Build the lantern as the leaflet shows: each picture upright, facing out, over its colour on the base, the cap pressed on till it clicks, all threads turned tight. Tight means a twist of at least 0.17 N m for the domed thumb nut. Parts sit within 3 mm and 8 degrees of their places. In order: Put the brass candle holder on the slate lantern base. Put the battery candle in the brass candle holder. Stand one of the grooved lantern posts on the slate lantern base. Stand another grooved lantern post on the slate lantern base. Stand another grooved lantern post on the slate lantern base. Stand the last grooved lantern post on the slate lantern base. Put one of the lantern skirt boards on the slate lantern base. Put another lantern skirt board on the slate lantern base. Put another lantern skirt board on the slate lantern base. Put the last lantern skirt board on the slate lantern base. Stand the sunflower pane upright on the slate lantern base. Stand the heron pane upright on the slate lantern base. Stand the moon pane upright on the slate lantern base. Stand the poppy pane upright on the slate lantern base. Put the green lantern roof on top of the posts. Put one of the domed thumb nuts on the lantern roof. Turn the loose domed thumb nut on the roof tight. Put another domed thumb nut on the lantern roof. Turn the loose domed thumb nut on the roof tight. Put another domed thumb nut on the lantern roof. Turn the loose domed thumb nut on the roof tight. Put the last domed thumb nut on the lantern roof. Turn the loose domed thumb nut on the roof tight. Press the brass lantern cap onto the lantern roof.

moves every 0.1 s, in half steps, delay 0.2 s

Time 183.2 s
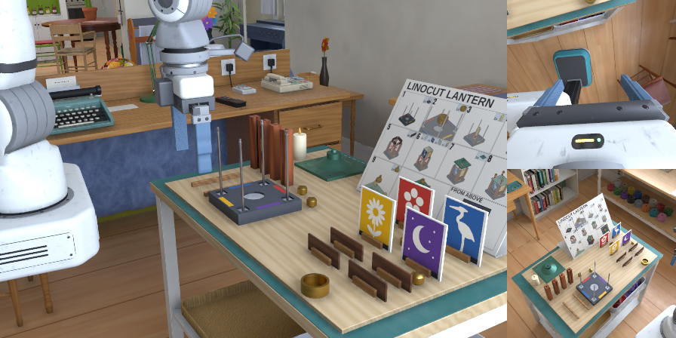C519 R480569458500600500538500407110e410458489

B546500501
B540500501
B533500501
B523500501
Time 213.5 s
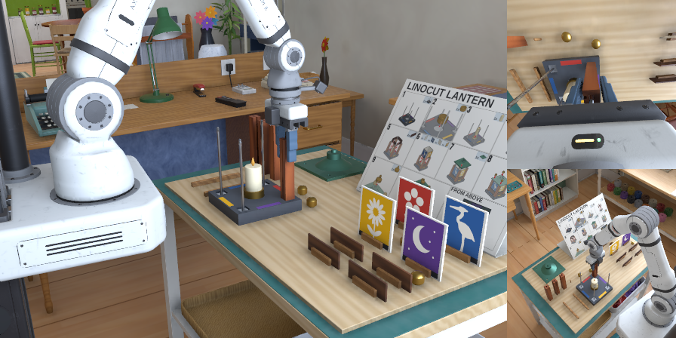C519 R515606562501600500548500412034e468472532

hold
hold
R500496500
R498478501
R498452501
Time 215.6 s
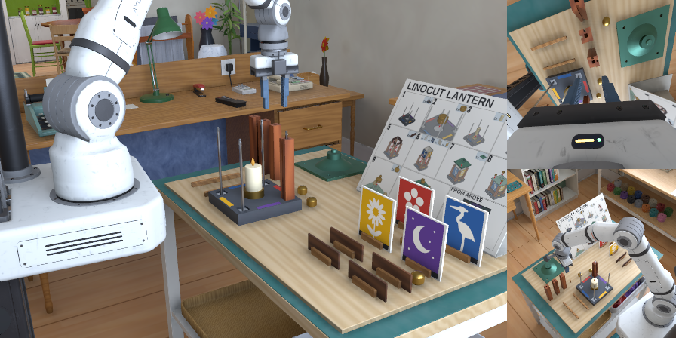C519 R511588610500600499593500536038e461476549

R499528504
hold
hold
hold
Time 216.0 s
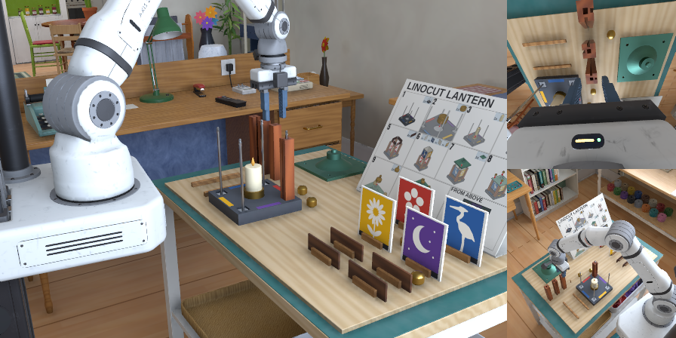C519 R510596614500600500587500549038e464481555

R499498498
hold
R499510498
R501528498
R501546498
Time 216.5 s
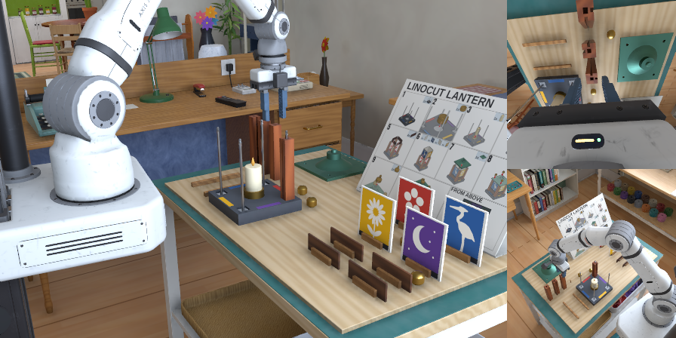C519 R510595614500600500587500549038e464481555

R501554498
R500554500
R500548500
R500534500
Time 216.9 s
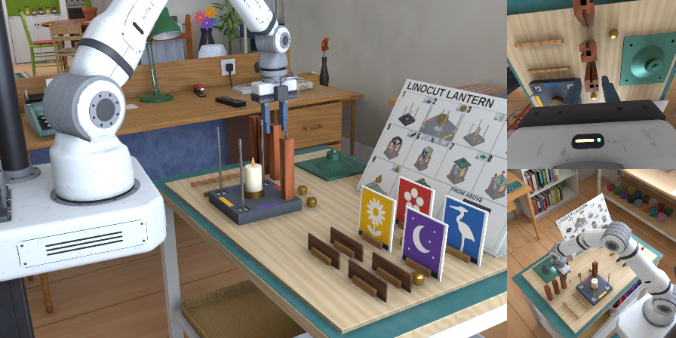C519 R510605613500600500587500549038e466484558

R500516500
hold
hold
R500500500500500500474
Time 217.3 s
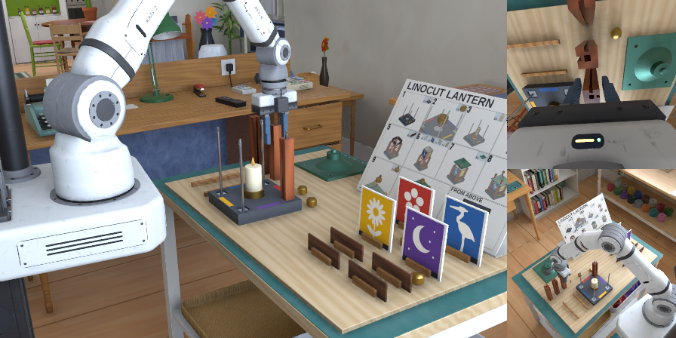C519 R510611614500600500587500549038e468488560

hold
hold
hold
hold
hold
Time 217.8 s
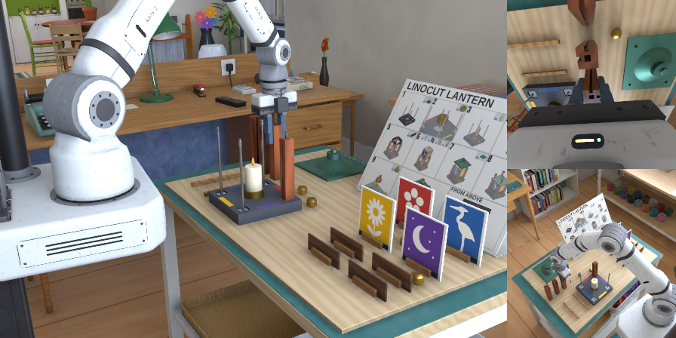C519 R510611614500600500587500549024e469488561

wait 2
R499476498
R498452499
R492418492
R483398484
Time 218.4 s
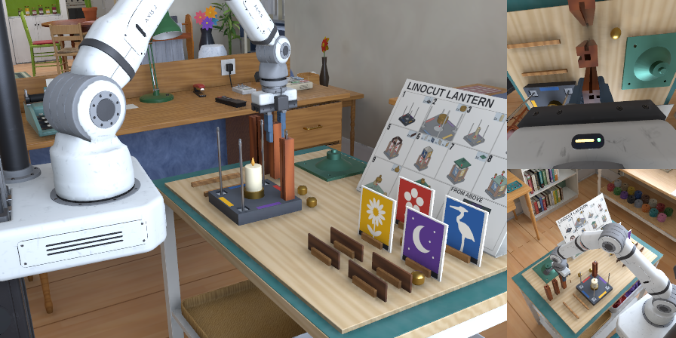C519 R510608614500600500587500549023e468487560

R460398459499500502500
R439412436
R430426418500502500500
R431430407
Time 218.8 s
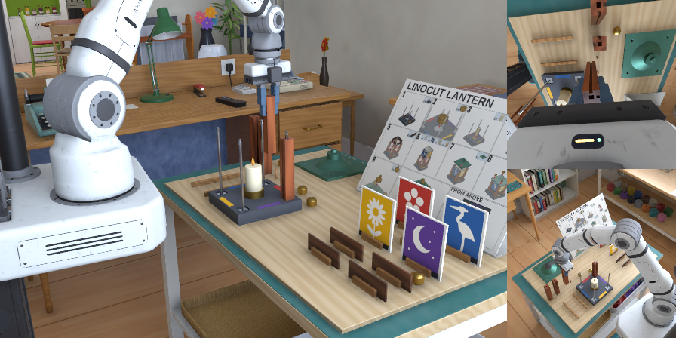C519 R505589608500600500587500549023e460477551

R439432399
R450432393
R465432389
R477430386
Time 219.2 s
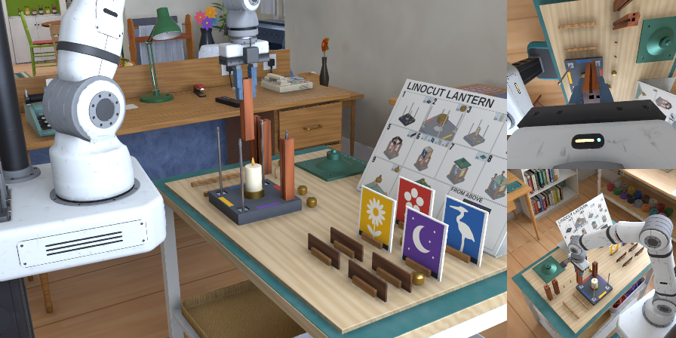C519 R491573586500600500588499548023e442461526

R491428384498502501500
R502434385
R510458392
R515486405
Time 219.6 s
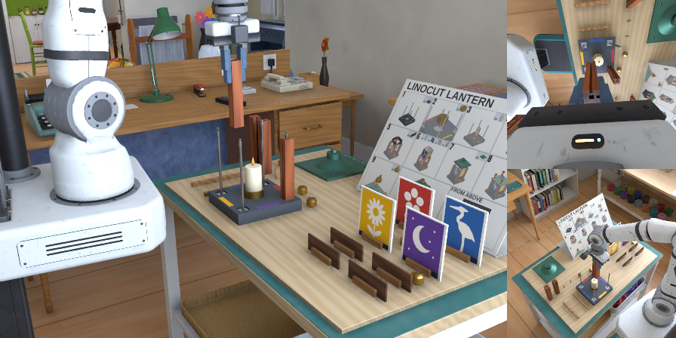C519 R488560565500600501588500547023e430457511

R512516439
R507532473
R502526493498500501500
hold
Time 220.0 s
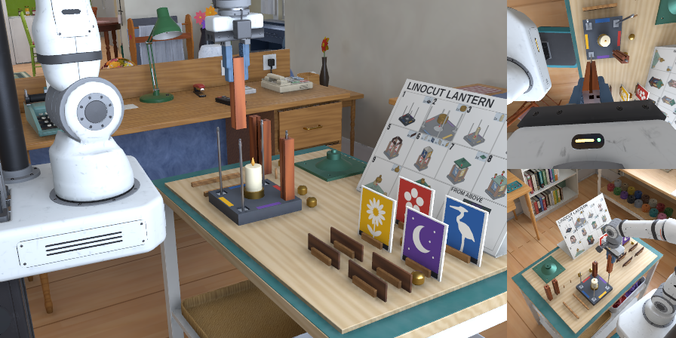C519 R490559549500600500588500547023e421457503

hold
R500500500
R501502502
R500510500
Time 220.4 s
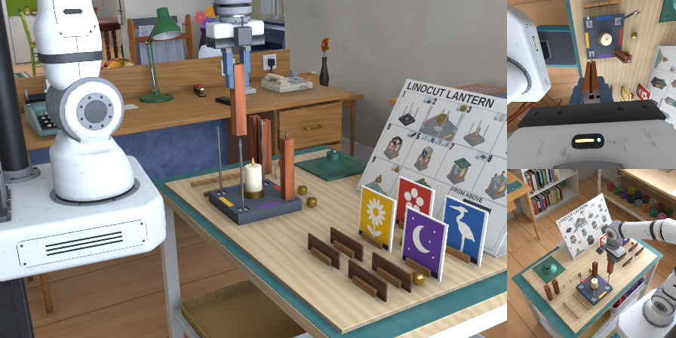C519 R490561549500600500588500547023e422457503

R500516500
R502520499
R502520501
R500518500
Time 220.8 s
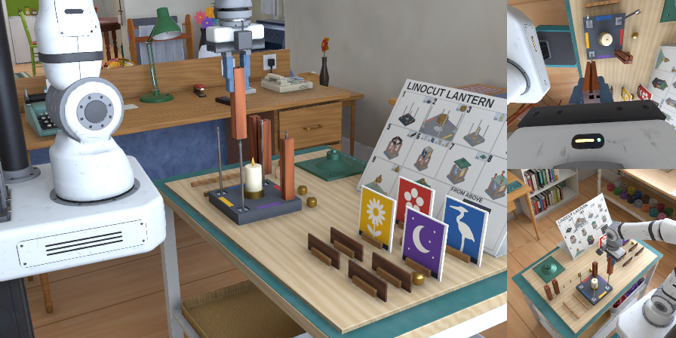C519 R490563549500600500588501547023e423457504

R500516500
R500510500
hold
hold
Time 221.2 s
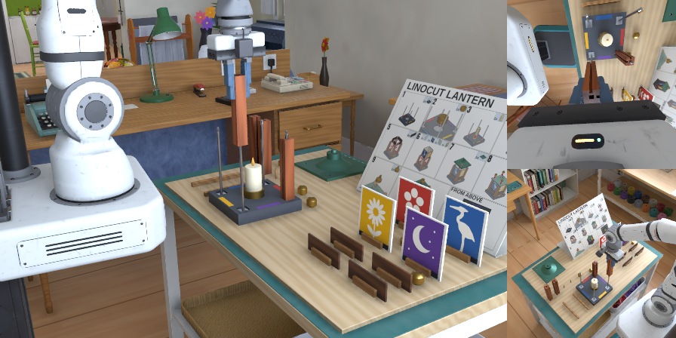C519 R490567549500600500588501547023e425457505

hold
R500516500
R500538500
R500564500
R500582500
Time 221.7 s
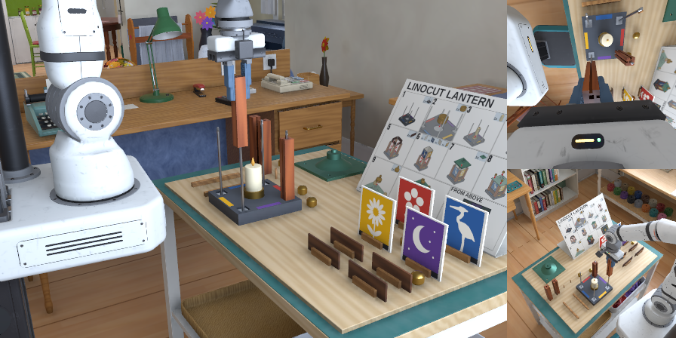C519 R490569549500600500588500547023e428457507

R500592500
R500596500
R500592500
R500584500
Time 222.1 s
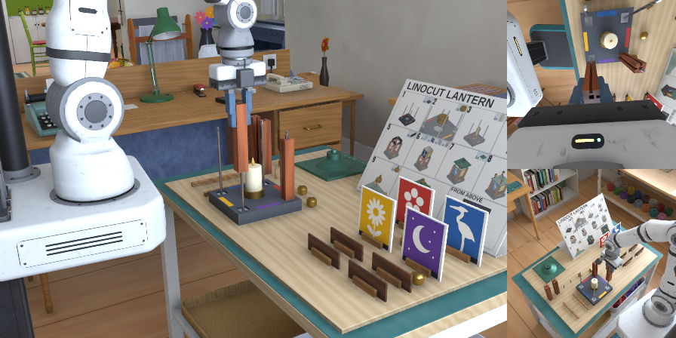C519 R490584549499600500588501547023e436458513

R500564500
R500544500
R500528500
R500518500
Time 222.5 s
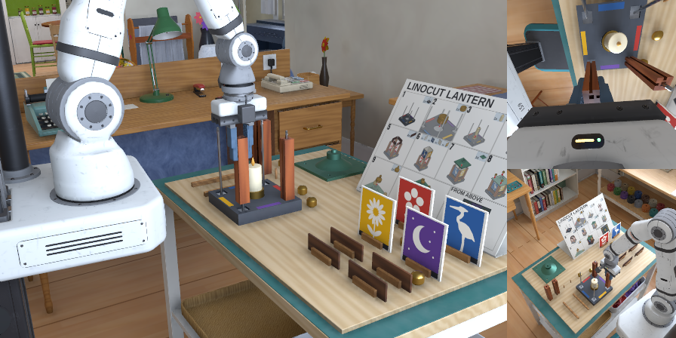C519 R490601549499600500588501547023e450463522

R500508500
hold
R500502500
hold
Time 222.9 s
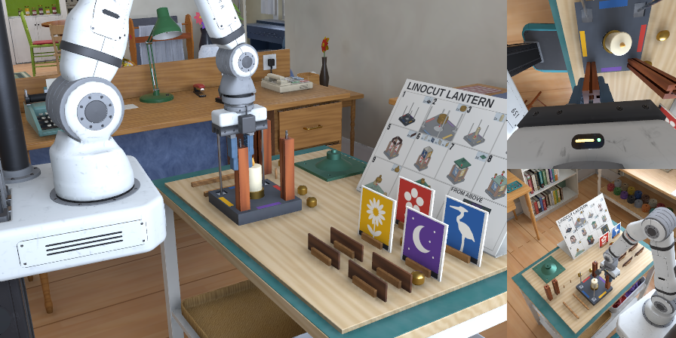C519 R490605549500600500588500547023e454464525

R500500500
hold
hold
hold
R500500500500500500511
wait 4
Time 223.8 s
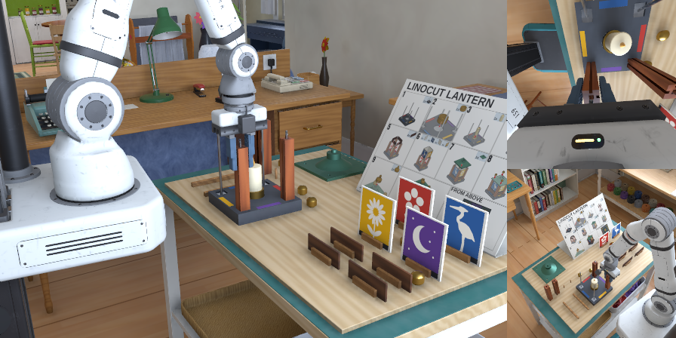C519 R490605549500600500588501547034e454464525

hold
R500478500
R500454500
R500420500
R500400506500500500504
